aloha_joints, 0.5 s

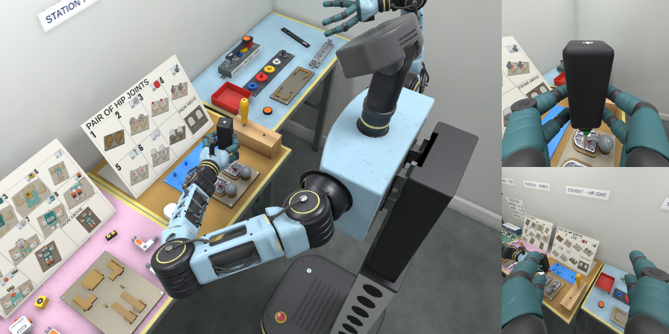R joints -3 52 75 141 -72 90 -89, 328 -328 520, 84 45 -29, 49 -87 7, 112, tips 19 -66 131, 19 66 131, -19 66 131, -19 -66 131. L joints 73 55 -104 113 23 13 133, 459 0 217, 30 -93 -21, -95 -30 0, 35, tips 19 27 131, 19 -25 130, -19 -25 130, -19 27 131. Torso joints 751. Base. Camera -69 662 1155, 34 -52 -79, -84 -55 0
[1.274, 0.955, -1.807, 1.968, 0.404, 0.218, 2.330, 0.31, 0.019, 0.027, 0.131, 0.019, -0.025, 0.130, -0.019, -0.025, 0.130, -0.019, 0.027, 0.131, -0.045, 0.899, 1.309, 2.454, -1.254, 1.572, -1.550, 1.00, 0.019, -0.066, 0.131, 0.019, 0.066, 0.131, -0.019, 0.066, 0.131, -0.019, -0.066, 0.131, 0.751, 0.000, 0.000, 0.000]

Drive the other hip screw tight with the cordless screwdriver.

[1.324, 0.796, -1.868, 1.847, 0.387, 0.292, 2.372, 0.18, 0.019, 0.000, 0.121, 0.019, 0.011, 0.112, -0.018, 0.010, 0.113, -0.018, -0.013, 0.110, -0.044, 0.897, 1.311, 2.454, -1.251, 1.575, -1.551, 1.00, 0.019, -0.066, 0.131, 0.019, 0.066, 0.131, -0.019, 0.066, 0.131, -0.019, -0.066, 0.131, 0.751, 0.000, 0.000, 0.000]
